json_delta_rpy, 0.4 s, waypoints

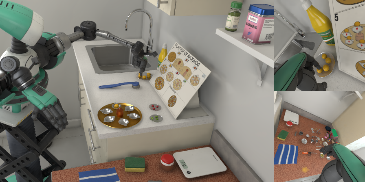R 382 -317 249, 0 0 -100, 100 0 0, 96, tips 15 -12 123, 21 106 124, 4 106 125, -13 107 122, -28 104 102. L 492 541 65, -1 1 -100, -1 -100 -1, 24, tips 15 -20 124, 15 -74 126, 6 -43 74, -10 -40 66, -21 -39 60. Base. Camera 847 -973 813, -21 84 -50, 96 28 6

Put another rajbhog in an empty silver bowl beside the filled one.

{"right": {"position": {"x": 0.3, "y": -0.1, "z": -0.2}, "thumb": {"thumb_x": -0.1, "thumb_y": 0.1, "thumb_z": 0.0}}, "left": {"position": {"x": 5.0, "y": 34.8, "z": -24.2}, "rotation": {"roll": 0.4, "pitch": -0.3, "yaw": 0.1}, "thumb": {"thumb_x": -0.1, "thumb_y": -0.1, "thumb_z": 0.0}, "index": {"index_x": -0.3, "index_y": -0.1, "index_z": 0.0}, "middle": {"middle_x": -0.1, "middle_y": 0.0, "middle_z": 0.1}, "little": {"little_x": 0.3, "little_y": 0.0, "little_z": 0.1}}}
